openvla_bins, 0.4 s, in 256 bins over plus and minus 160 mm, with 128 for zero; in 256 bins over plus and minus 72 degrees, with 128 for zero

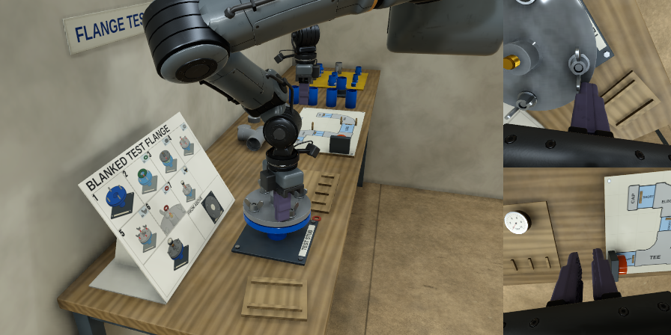R 172 -223 1354, 3 89 45, 22 -45 87, 17. L 68 104 916, 3 89 46, 45 40 -80, 0. Base. Camera 636, -3 -89 -45

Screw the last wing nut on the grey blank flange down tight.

128 128 128 128 128 128 47 129 112 121 128 126 127 49 128 128 128
